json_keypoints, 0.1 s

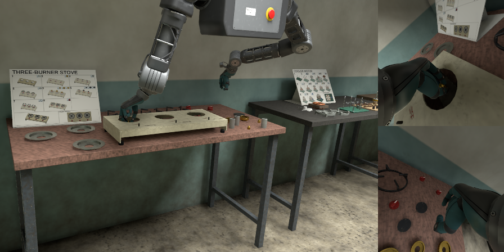R 479 -397 176, -1 1 -100, 93 -38 -1, 16, tips 17 25 106, 17 69 107, 6 43 75, -10 41 66. L 446 242 61, 1 0 -100, -39 -92 0, 6, tips 15 -36 124, 24 -56 125, 6 -57 125, -10 -43 55. Base. Camera -932 943 490, 76 -59 -27, -60 -80 6
{"right": {"points": [479.2, -397.8, 296.0, 462.0, -390.4, 176.1, 495.1, -403.9, 175.8], "thumb": [16.9, 25.2, 106.3], "index": [17.4, 68.6, 107.3], "middle": [6.4, 43.2, 74.5], "ring": [-9.8, 40.5, 65.8]}, "left": {"points": [445.1, 241.9, 181.1, 440.8, 230.1, 61.0, 450.9, 254.0, 61.1], "thumb": [14.6, -35.5, 124.2], "index": [23.7, -55.7, 125.1], "middle": [5.7, -57.3, 124.9], "ring": [-9.9, -42.9, 55.3]}, "base": [0.0, 0.0, 0.000]}

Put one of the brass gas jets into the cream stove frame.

{"right": {"points": [478.9, -397.8, 296.2, 461.7, -390.4, 176.3, 494.8, -404.0, 176.1], "thumb": [16.6, 25.6, 106.5], "index": [17.4, 68.8, 107.4], "middle": [6.4, 43.3, 74.4], "ring": [-9.8, 40.5, 66.4]}, "left": {"points": [444.4, 243.4, 178.5, 437.7, 236.6, 58.4, 452.8, 249.8, 58.5], "thumb": [17.0, -50.1, 119.2], "index": [21.1, -45.7, 121.2], "middle": [5.8, -51.0, 121.9]}}
